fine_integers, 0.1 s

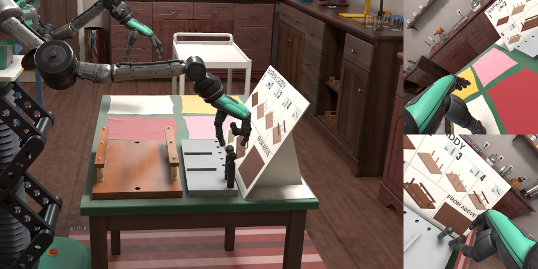R 636 -395 911, 0 -1 -100, 100 -1 0, 24, tips 15 20 124, 15 74 125, 6 44 74, -10 40 66, -21 39 60. L 417 262 992, 0 0 -100, -100 0 0, 96, tips 15 12 123, 21 -106 124, 4 -106 125, -13 -107 122, -28 -104 102. Base. Camera 385 -1682 1406, 12 93 -34, 99 -12 3
63600,-39478,91060,22266,22076,-72,2373,1507,1996,12417,1517,7364,12519,616,4375,7447,-992,4050,6644,-2144,3914,5979,41681,26239,99185,-22185,22225,-29,9600,1503,1199,12308,2111,-10566,12423,402,-10620,12530,-1254,-10691,12154,-2814,-10436,10223,0,0,0

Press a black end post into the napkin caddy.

63601,-39452,90074,22287,22138,-118,2351,1515,1962,12459,1485,7373,12527,609,4388,7388,-994,4049,6652,-2102,3845,5922,41694,26227,99173,-22184,22230,-29,9600,1502,1198,12309,2111,-10566,12424,402,-10620,12530,-1255,-10691,12154,-2815,-10436,10223,-4,-10,0
